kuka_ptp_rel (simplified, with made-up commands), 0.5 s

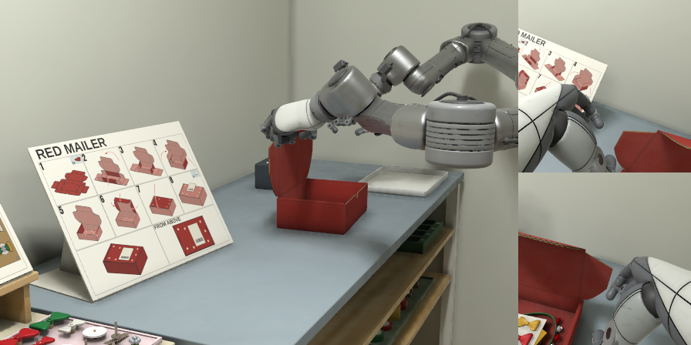R joints 91 81 -90 134 53 -54 108, 607 -189 953, 8 37 -92, 98 -17 2, 30, tips 14 19 123, 16 82 124, 7 47 80, -11 44 71. L joints 61 79 -57 128 46 -44 121, 657 190 999, 25 -74 -63, -94 -33 2, 26, tips 15 -21 122, 17 -80 123, 7 -47 80, -11 -44 71. Torso joints 569. Camera 223 1727 1259, 30 -93 -21, -95 -31 0

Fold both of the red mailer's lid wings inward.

R: PTP_REL {A1 -13.06, A2 4.61, A3 8.24, A4 -2.27, A5 -20.64, A6 6.43, A7 32.03}
R: GRIP(30.3)
L: PTP_REL {A1 0.25, A2 -6.01, A3 0.08, A4 -0.80, A5 -10.22, A6 -9.92, A7 11.76}
